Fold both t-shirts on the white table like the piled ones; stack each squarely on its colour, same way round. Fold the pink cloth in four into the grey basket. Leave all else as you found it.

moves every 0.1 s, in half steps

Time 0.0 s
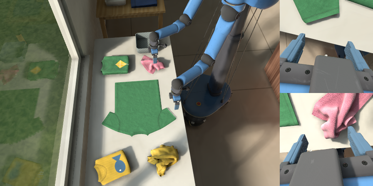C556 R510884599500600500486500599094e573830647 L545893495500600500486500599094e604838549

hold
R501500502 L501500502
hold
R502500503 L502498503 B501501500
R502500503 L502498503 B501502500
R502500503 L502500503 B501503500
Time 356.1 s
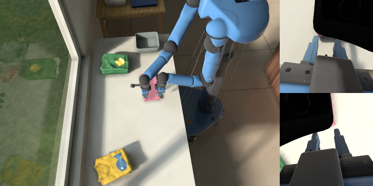C556 R490901520498599514513514402036e540829574 L518902524491599513488486598036e601860521

hold
hold
hold
R500502500
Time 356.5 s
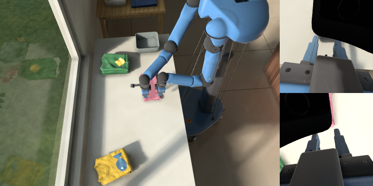C556 R490901521498599514513514402036e540830574 L518902525491599513488486598036e601860521

R500510500e500510500 L502510499e500510500
R500526500e500526500 L500526500e500528500
R500538500e500538500 L500538500e500540500
R500540500e500542500 L500540500e500542500
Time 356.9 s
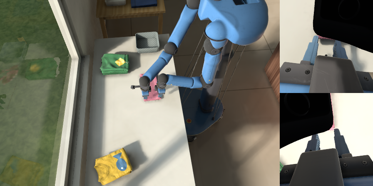C556 R490907521498599514513514402036e540834574 L518907524491599513488486598036e601865521

R500534500e500538500 L500534500e498538501
R500518500e500522500 L500518500e498522501
hold
hold
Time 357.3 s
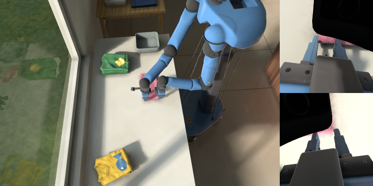C556 R490911521498599514513514402036e540840574 L518911524491599513488486598036e601870521

hold
hold
R502512499 L499512498
R503524498 L500524496
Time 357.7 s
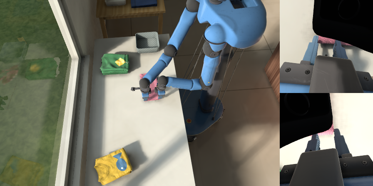C556 R490912521498599514513514402036e540839574 L518912524491599513488486598036e601870521

R502528496 L500528496
R502526496 L500524496
R502514499 L501514497
R502504499
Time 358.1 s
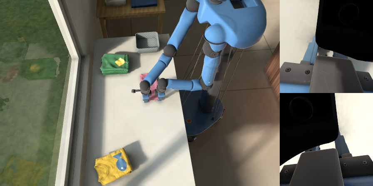C556 R490918520498599514513514402036e539837572 L518918523491599513488486598036e602870521

hold
hold
hold
L498502501
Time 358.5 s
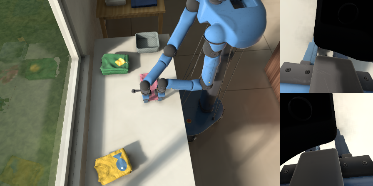C556 R490918520498599514513514402036e539837572 L518918524491599513488486598036e602870521

R500502500 L498504501
L500504500
R501502502 L500504500
R501502502 L501506502
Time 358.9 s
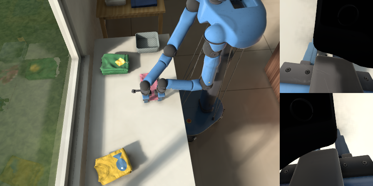C556 R490918520498599514513514402036e539837572 L518918524491599513488486598036e602870521

hold
R498502501
R498504501500500500496 L501506502502500499496
L499506503
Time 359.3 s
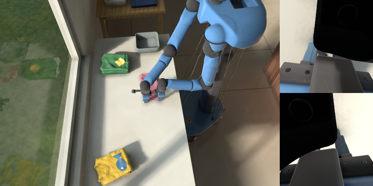C556 R490918520498599514513514402036e539837572 L518918524491599513488486598037e602870521

R499502503500500500493 L500504504500500500492
R499502505 L499504505
R499502505500500500493 L499504505502500499494
R499502505 L499504505
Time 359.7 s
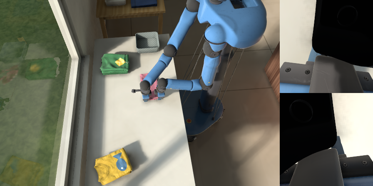C556 R490918521498599514513514402022e539838573 L517918524492599513488486598023e602870521

R500502504500500500497 L500504504500500500497
R500502504 L500504504
R499504505500500500497 L500504504500500500495
L500504504
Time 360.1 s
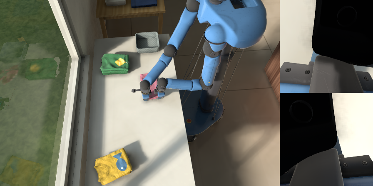C556 R490918522498599514513514402016e539839574 L517918525491599513488486598016e602870521

R499502505500500500495 L500504504500500500496
L501506506
R499504505500500500494 L501506506499500498493
R498504508500500500494 L500504507501500497493
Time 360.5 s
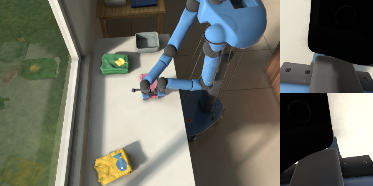C556 R490918523498599514513514402010e540840574 L517918526491599513487486598011e602870521

R497504511500500500495 L501504509501500497494
R498504508500500500495 L500506507500500500494
L500506504500500500495
hold
hold
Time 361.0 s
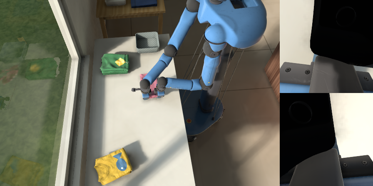C556 R490918523498599514513514402009e540841576 L517918527491599513487486598011e602870521

L503504501
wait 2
R499488505498500501500 L502490503497500502500
R498470508494500501500 L500472504493500504500
R498458508492500502500 L500458507491500508500
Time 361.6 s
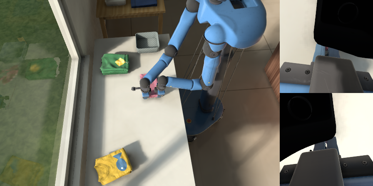C556 R490915524498599512513512402009e542844578 L517915528489599511487488598011e602870520

R499450510491500501500 L499450510489500509500
R499448514489500502500 L501448513487498510500
R497450518489500504500 L498448517487498513500
R497456518490500503500 L498456517488500512500
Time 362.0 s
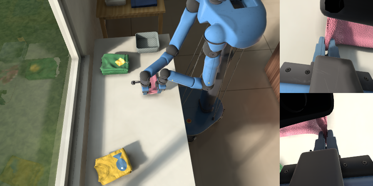C556 R489906527496600505513505401008e545851585 L517906530482598502487495599011e604870520

R497464515492500502500 L499466514492500510500
R499480510496500500500 L501482509496500505500
L499494503498500501500
R500500500500500500490
